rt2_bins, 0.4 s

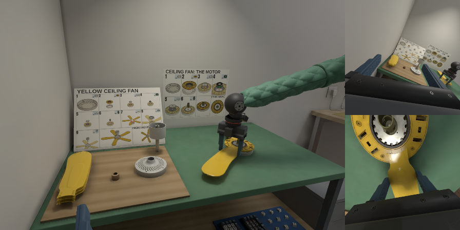R 606 -422 39, 0 0 -100, -100 -9 0, 72. L 508 285 213, 91 -41 8, -42 -89 20, 110. Base. Camera 277 292 416, 66 -69 -29, -72 -69 3

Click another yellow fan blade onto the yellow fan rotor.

0 128 128 126 128 128 128 122 128 128 128 128 128 128 0 128 128 128
